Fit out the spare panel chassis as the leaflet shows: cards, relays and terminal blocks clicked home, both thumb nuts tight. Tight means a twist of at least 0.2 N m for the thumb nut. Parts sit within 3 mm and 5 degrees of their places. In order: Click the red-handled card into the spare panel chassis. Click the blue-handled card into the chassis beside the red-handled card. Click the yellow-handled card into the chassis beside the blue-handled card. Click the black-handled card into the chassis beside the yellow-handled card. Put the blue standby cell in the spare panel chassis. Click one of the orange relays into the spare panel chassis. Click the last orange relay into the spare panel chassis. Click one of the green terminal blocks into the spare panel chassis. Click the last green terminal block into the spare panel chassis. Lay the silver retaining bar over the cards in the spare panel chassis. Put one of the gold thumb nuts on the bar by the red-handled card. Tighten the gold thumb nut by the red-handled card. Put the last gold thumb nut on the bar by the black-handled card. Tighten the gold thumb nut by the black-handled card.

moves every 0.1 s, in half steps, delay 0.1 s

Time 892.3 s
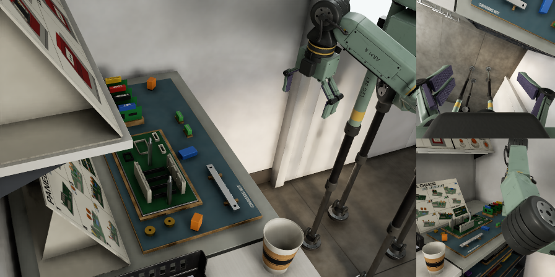C540 R575669495500600500430500571120e646645453

hold
B504498496
B513494487
B526489474
B538483461
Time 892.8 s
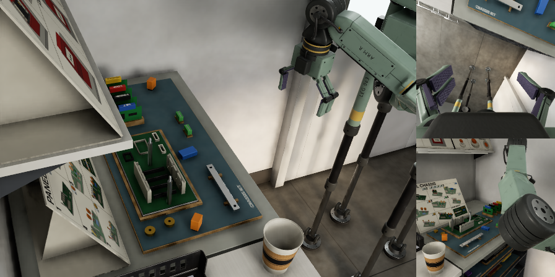C540 R570668496500600500432500573120e642645453

B549478451
B554475445
B558473441
B557473442
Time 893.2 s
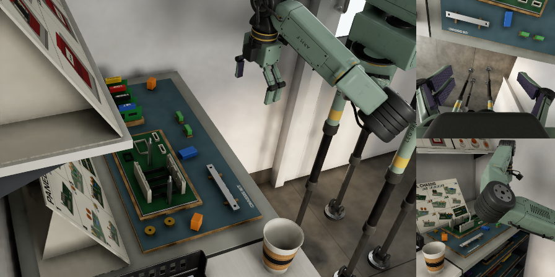C540 R538669508500600500443500582120e607645454

B553475446
B545479454
B536484463
B524490475
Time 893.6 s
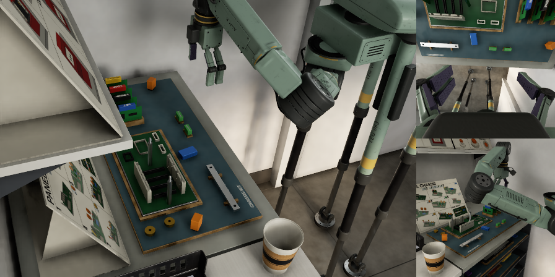C540 R504669526500600500457500590120e558645464

B511495488
hold
hold
hold
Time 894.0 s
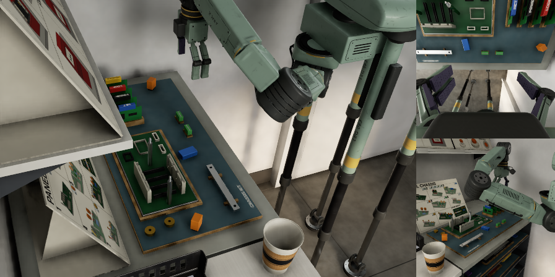C540 R501669529500600500459500591120e553645466

hold
hold
hold
E506501
E526504
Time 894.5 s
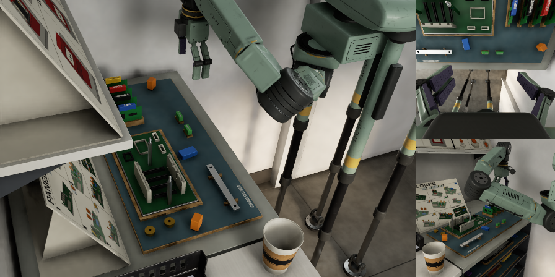C540 R501669529500600500459500591120e553645466

E555508
E577511
E579511
E558508
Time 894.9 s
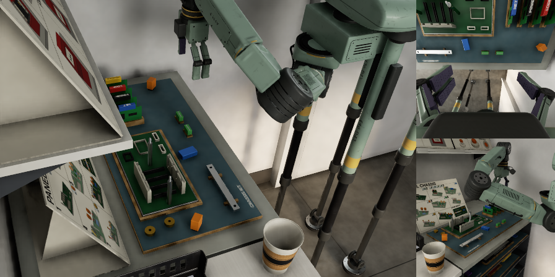C540 R501669529500600500459500591120e553645466

hold
hold
hold
hold
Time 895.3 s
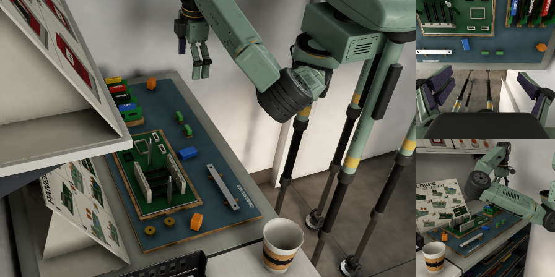C540 R501669529500600500459500591120e553645466

hold
hold
R481506509e497482510
R459514520500500500460e488468520
R435526532500500500460e463478529
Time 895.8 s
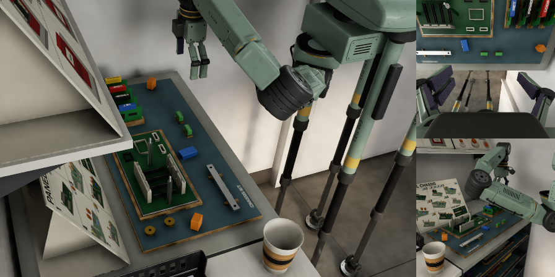C540 R498670530500600500459500591120e553644466

R419540540500500500460e439496535
R405550545500500500460
R403554546499500502460
R400556548501500502460
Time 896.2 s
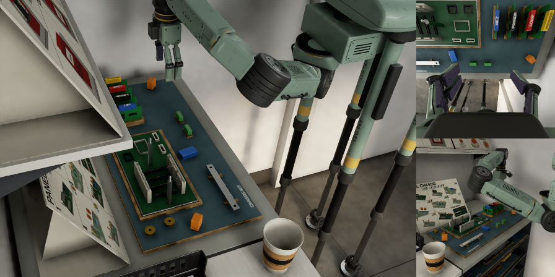C540 R479680540501600500459501591090e537642477

R403556546501500502460
R402556548499500504460
R402556548499498504460
R409552546
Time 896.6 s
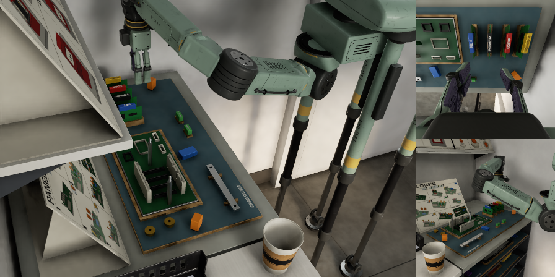C540 R461690549501600499459501591058e525646486

R417548540
R435538532
R454528523
R477514510
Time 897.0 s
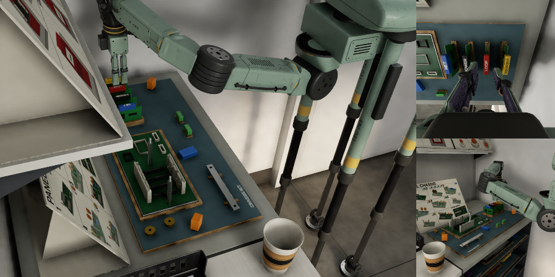C540 R445699557501600500458501591031e514652498

hold
hold
hold
hold
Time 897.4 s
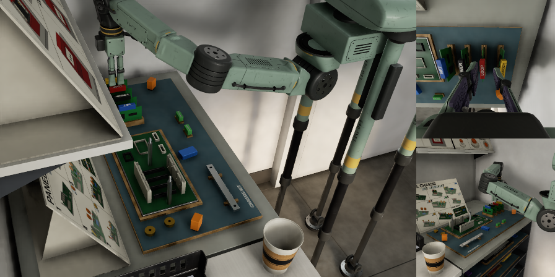C540 R444700558500600500458500591031e512653501

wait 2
R505516497500502500500
R511532497
R509540496500502500500
R505534497
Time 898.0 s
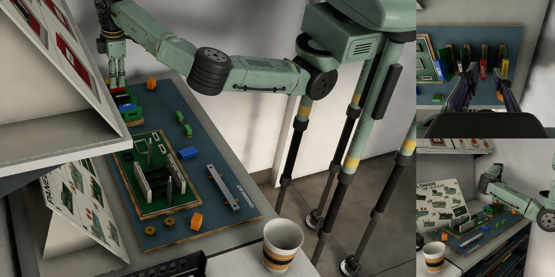C540 R445703557500600500459500591031e512654499

R502522501
hold
hold
R500498500500500500468
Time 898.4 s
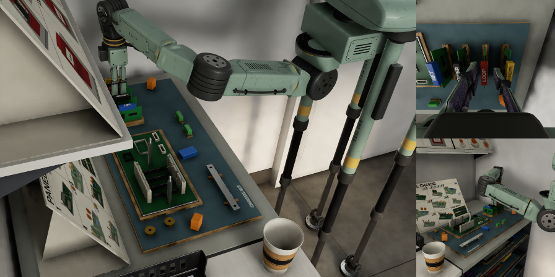C540 R445708557500600500460500592031e513657498

hold
hold
hold
hold
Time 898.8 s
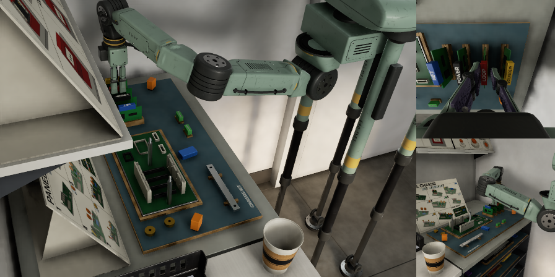C540 R445708557500600500460500592016e513657498

hold
hold
hold
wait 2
R500478500
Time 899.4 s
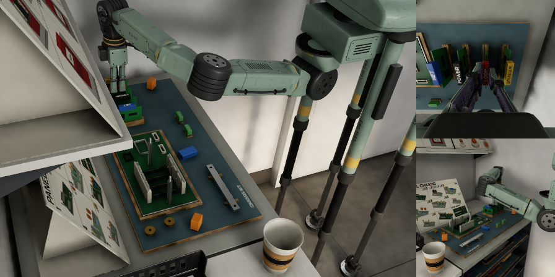C540 R445708557500600500460500592011e513657498

R501454498
R503436497
R505428491
R511412476
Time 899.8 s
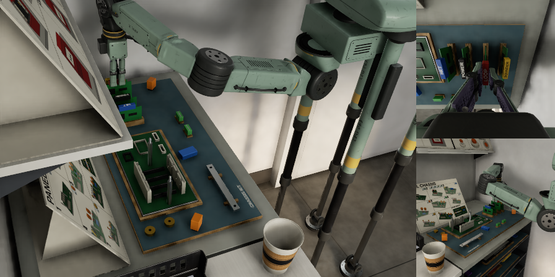C540 R446698556500600500460500592011e514651499

R522404456
R534414428
R543436408
R549462395
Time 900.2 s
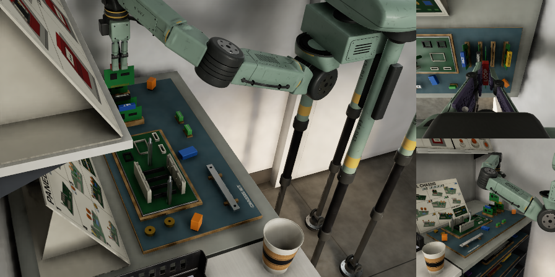C540 R450682548499600500460500592011e519644495

R553478390
R553492388
R553500388
R554506384
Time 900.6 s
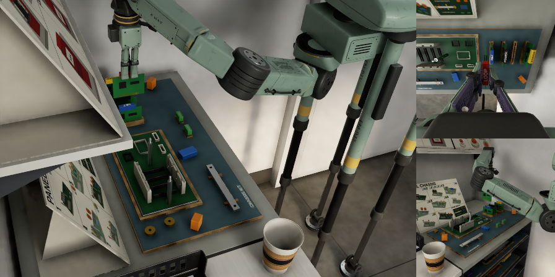C540 R460676525499600500460500592011e533643480

R554504386
R554504386
R554502386
R553504388e580500466
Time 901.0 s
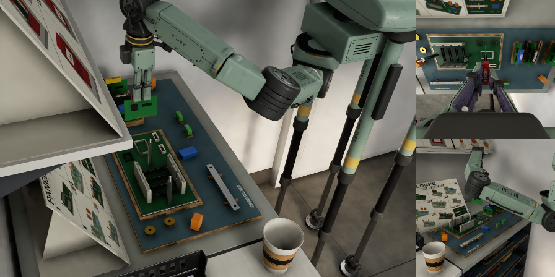C540 R471676501499600500460500592011e549646467

R551508389e581484476
R551518389e579494478
R550530391
R543546410500498500500
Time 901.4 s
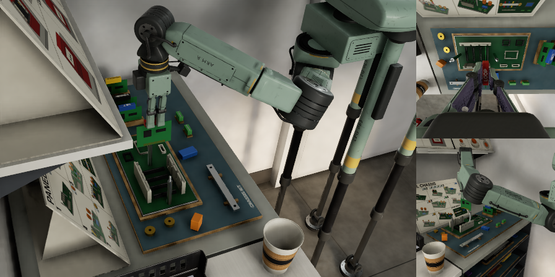C540 R483679475500600500460500592011e569647459

R533558430
R519556460
R507544483
R501524496
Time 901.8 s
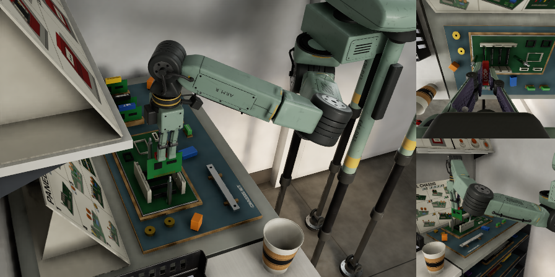C540 R489690462500600500459499591011e576654456

hold
hold
hold
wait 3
R502508501
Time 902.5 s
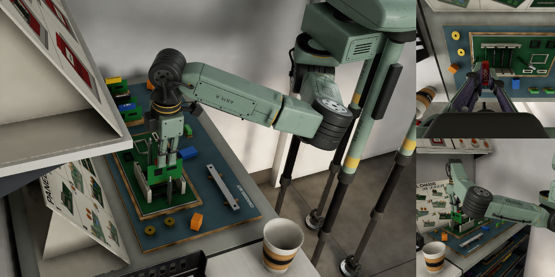C540 R489692462500600500459500591011e576655455

R502516499
R502526499
R500530500
R500534500
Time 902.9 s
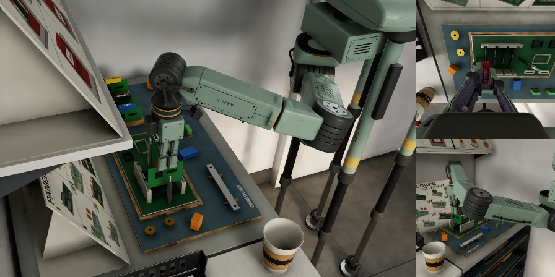C540 R489696462500600500459500591011e577657455

R500534500
R500534500
R500530500
R500526500
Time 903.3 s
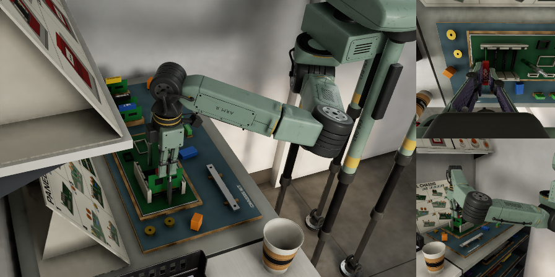C540 R489701462500600500459500591011e578659454

R500524500
R500524500
R500524500
R500520500
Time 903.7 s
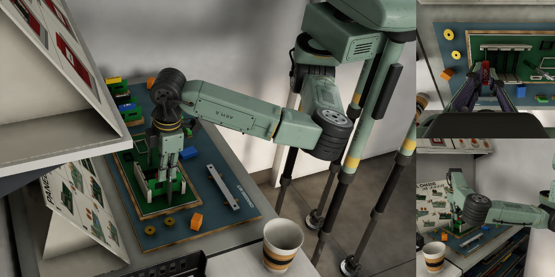C540 R489705462499600500459500591011e578661454

hold
hold
R500506500
R501496498
R500494500
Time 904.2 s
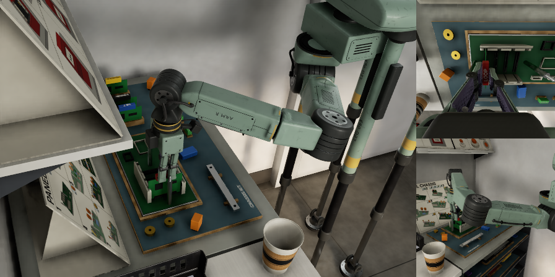C540 R489705462500600500459500591011e578661454

hold
R500494500
hold
R500494500501500498514
R500496500501500498508
R500500500
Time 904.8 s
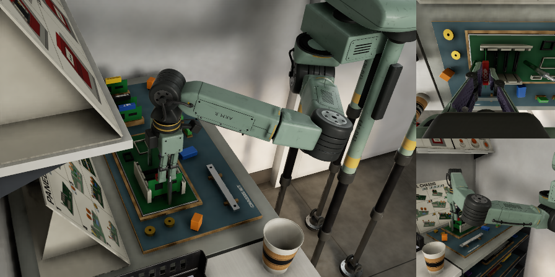C540 R489704462500600500459500591017e578661454

R500506500
hold
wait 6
R502500499
hold
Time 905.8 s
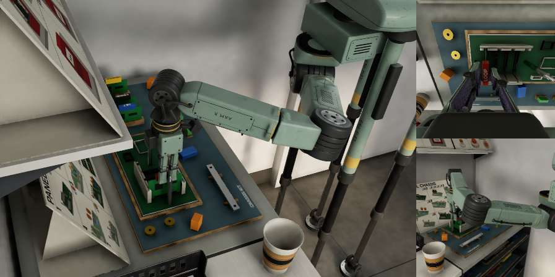C540 R489705462500600500459500591019e577661454

hold
hold
R500482500
R499464504
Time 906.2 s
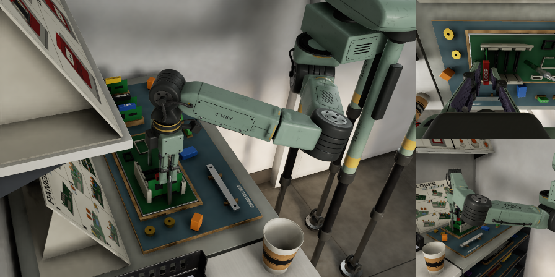C540 R490705462500600500459500591019e578661454

R491452518
R482452537500500500513
R468462564
R457474590
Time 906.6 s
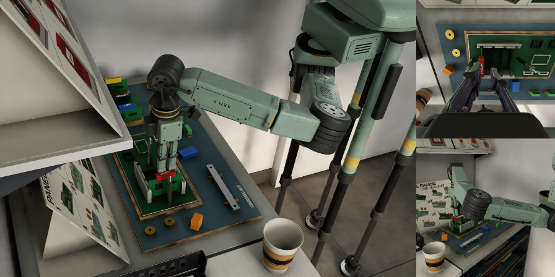C540 R488696465500600500459500591019e575656455

R449488606
R449498604
R451504607
R451506605
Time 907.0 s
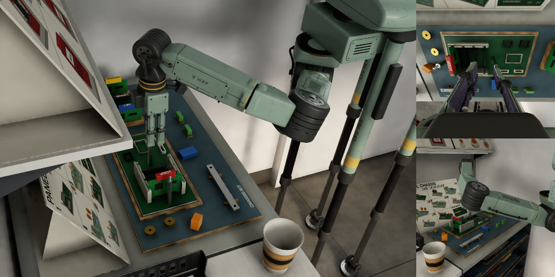C540 R478693486501600500459500591032e562652459

R449508606
R449508606
R451510605
R451512605
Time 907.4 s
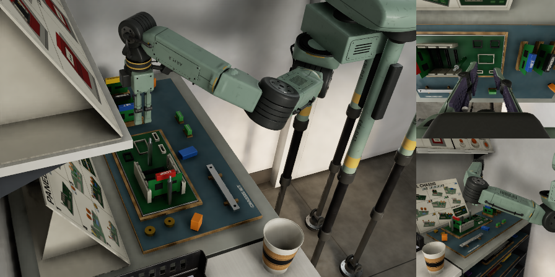C540 R468694509501600500459500591032e546651467

R453516599
R459520584e444498547
R471524561
R481524540
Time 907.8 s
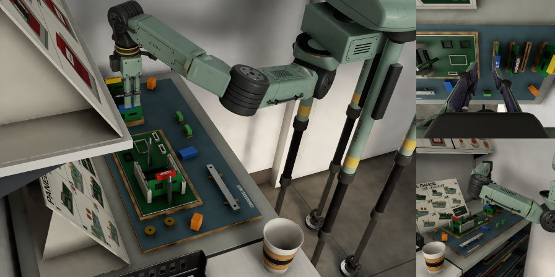C540 R458698529501600500459501591032e531651478

R491516516
hold
R500500500
R500500500
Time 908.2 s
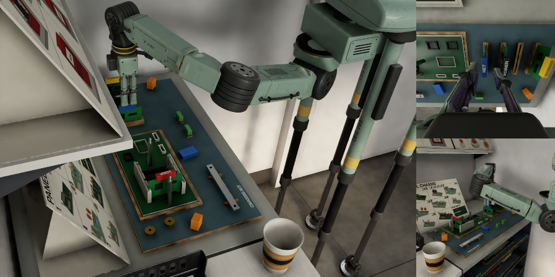C540 R456701534501600500459500591032e527652481

hold
hold
hold
R501514498
R501528498
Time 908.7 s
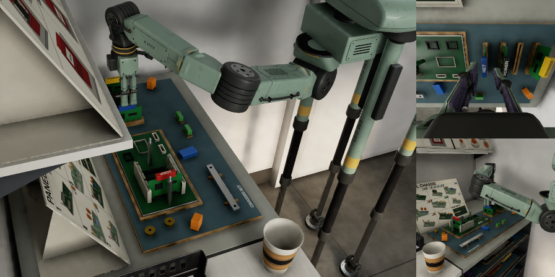C540 R456701534500600500459500591032e527652481

R501534498
R500528500
R500518500
hold
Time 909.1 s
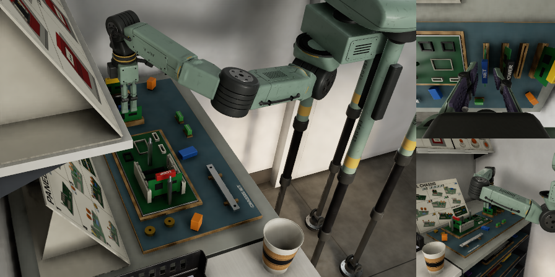C540 R456707534501600500459500591032e527654480

hold
R500500500499500502468
hold
R500500500500500500500
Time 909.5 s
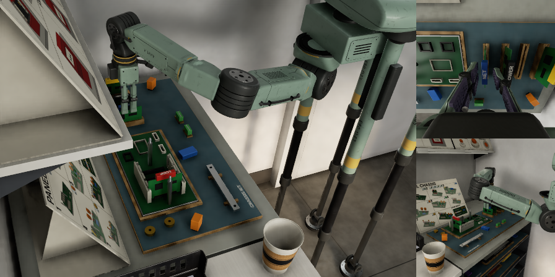C540 R456708534500600500459500591024e528655479

hold
R500500500
hold
hold
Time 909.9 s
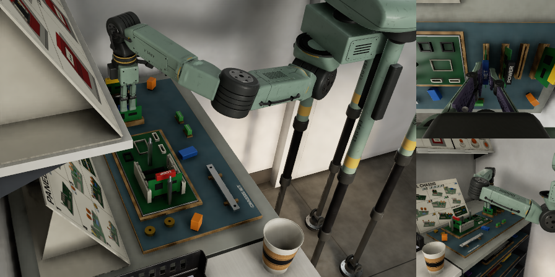C540 R456708534500600500459500591011e527655479

hold
R500478500
R501454498
R503432495
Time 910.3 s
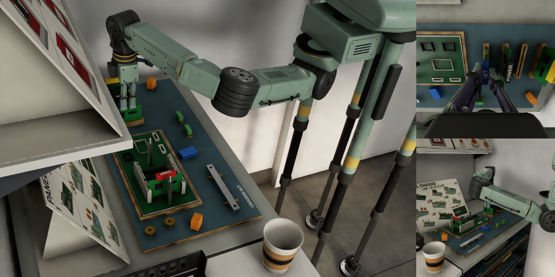C540 R456705534500600500459500591011e528654480

R509422484
R520416458
R534414428
R544430406
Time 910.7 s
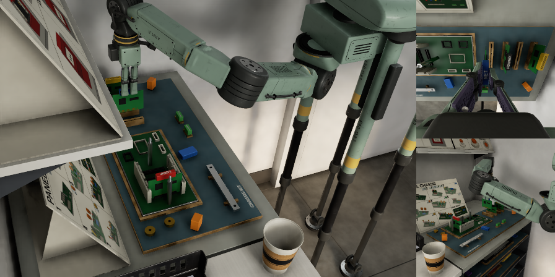C540 R459688528500600500459500591011e531647479

R551450396
R554464386
R557474383
R557482381
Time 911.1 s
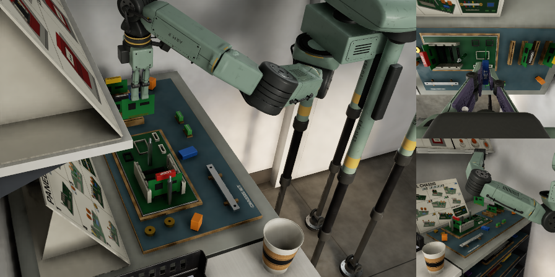C540 R471677502499600501459499591011e550644468

R556492385
R556506383
R554526386e575520468
R543552410e563524474
